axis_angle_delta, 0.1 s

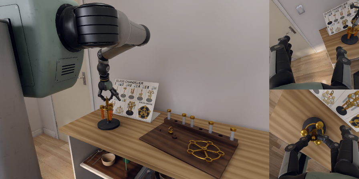R 583 29 999, 26 11 -96, 45 -89 2, 14, tips 0 -17 145, 23 77 145, 0 14 146, -23 86 142. L 424 412 1217, 89 -24 -38, -40 -81 -43, 126, tips 0 76 145, 23 -74 147, 0 -74 147, -23 -74 147. Base. Camera -352 -468 1345, 92 29 -26, 29 -96 -3

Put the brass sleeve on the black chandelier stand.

right position: 0.1 -0.2 -1.2; rotation: -0.41 -0.84 -0.36 0.1; gripper: 0.0; thumb: 0.0 0.9 -0.3; index: 0.0 0.0 0.0; middle: 0.0 -1.2 -0.4; ring: 0.0 0.0 0.0
left position: 0.0 0.0 0.0; rotation: 0.98 -0.19 -0.09 0.1
base: 0.0 0.0 0.0
